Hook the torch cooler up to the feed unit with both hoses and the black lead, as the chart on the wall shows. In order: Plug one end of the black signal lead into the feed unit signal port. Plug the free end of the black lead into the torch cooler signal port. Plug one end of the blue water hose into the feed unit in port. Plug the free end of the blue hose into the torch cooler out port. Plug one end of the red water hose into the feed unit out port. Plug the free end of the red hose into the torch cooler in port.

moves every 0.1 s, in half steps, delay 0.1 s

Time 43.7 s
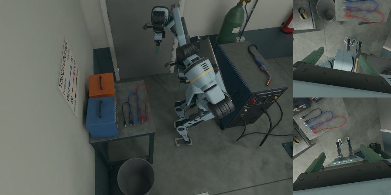C553 R518702500500600501502499600110e534684566 L546702422501600500503500600110e587683368

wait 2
L500500496500498500500
L498500492502496502500
L496500486504494504500
L496502480504492504500e514512488
L496504474506490504500e520514486
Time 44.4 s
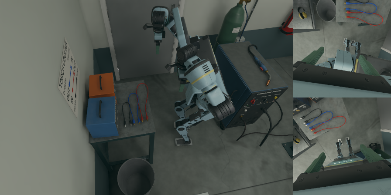C553 R517702500501600501502499600110e534684566 L545702419499600502499498600110e588686366

L494504470508488504500e520520482
L493504464508486506500e520526478
L493506460510484506500e520532476
L493510456512484506500e522536474
L491514452512484506500e522540472
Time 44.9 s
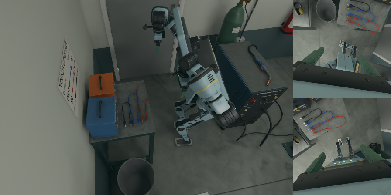C553 R517702500501600501502499600110e534684566 L543704409493599511485488598110e594693360

L491516450512482506500e518544472
L489520450514482506500e516550470
L485526452516484506500e512554470
L483530452516484504500e506558472
L479534454516484504500e500562472
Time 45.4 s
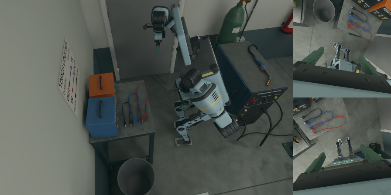C553 R518702500500600501502499600110e534684566 L539710396485596523471473592110e598708352

L475538460516488504500e496562474
L472542466516490502500e488560478
L468546474514492500500e480564480
L462546481514494500500e472564482
L456546489512496500500e464558485
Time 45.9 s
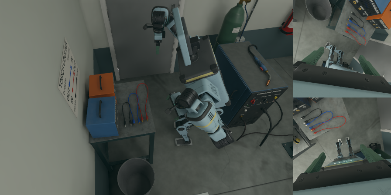C553 R518702500500600501502499600110e534684566 L531722388480591536464459584110e593726346

L452546499510498500500e456554489
L450544511508500498500e448550493
L450540521506502498500
L448536529502506500500e438536505
Re502496502 L445532537500508500500e432528507
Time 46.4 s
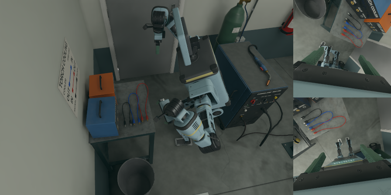C553 R518702500500600501502499600110e534683566 L517734391482589543465453581110e578738345

Re504498500 L445526545496508502500e432514511
L445520551494508502500e426508515
L449516555492508502500e430498517
L453514555488508504500e436488519
L459508557486510506500e438480523
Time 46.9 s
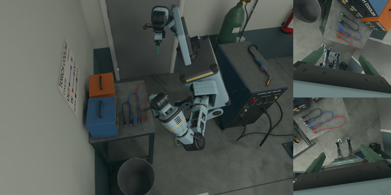C553 R517702500501600501502499600110e534683566 L503739405483591538472459587110e559739349

L463504555484508506500e442474525
Re496504498 L465502554482506506500e448470527
L469502552482506508500e456466527
L473498548482506508500e460466527
L477494544482506508500e466460528
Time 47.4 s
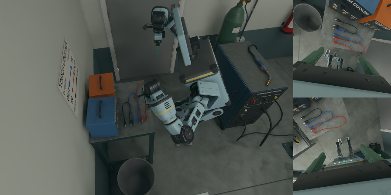C553 R517702500501600501502499600110e534684566 L494740420480595523481473594110e545731357

L479496538480504510500e470462528
L482494534480504510500e476460526
L484494528482502508500e480464524
L486494524484502510500e486462524
L488496520486502508500e488468522
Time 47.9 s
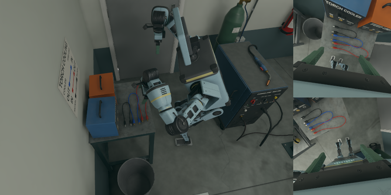C553 R517702500501600501502499600110e534684566 L490738429472596506485489598110e538720364

L490494516486500508500e490472520
L492494512488500508500e494474516
L494494510490500506500e494480514
L496496508494500504500e496486510
L496498504496500502500e500488506
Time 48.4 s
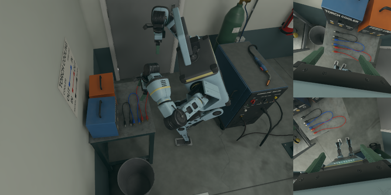C553 R518702500501600501502499600110e534683566 L488737432467594497486499599110e536714369

L496498502496500502500
hold
hold
hold
B501498500
B504491500
